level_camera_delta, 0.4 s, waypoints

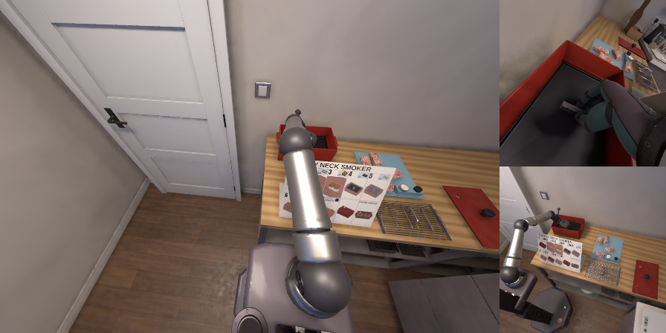R 335 714 704, 3 97 22, 99 0 -14, 5, tips 15 34 124, 24 53 125, 7 54 125, -10 43 56, -22 42 50. Base. Camera 792, 0 80 60, 100 0 0

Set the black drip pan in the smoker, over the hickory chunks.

R500513500500500500495t507547471i493475486m497476483r500500500l500500500 B500500500
